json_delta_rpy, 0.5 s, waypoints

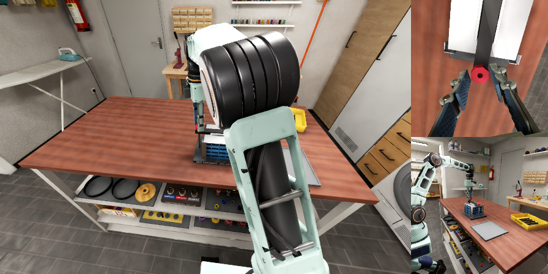R 521 227 155, 0 0 -100, -91 -42 0, 37. Base. Head 6 40. Camera 5 144 521, 76 8 -64, 11 -99 0

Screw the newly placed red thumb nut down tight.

{"arm": {"position": {"x": 0.2, "y": 0.0, "z": -0.1}, "rotation": {"roll": 0.3, "pitch": -0.3, "yaw": 68.2}}, "base": {"forward": -0.1, "left": 0.0, "turn_left": 0.0}, "head": {"pan": -0.1, "tilt": 0.0}}
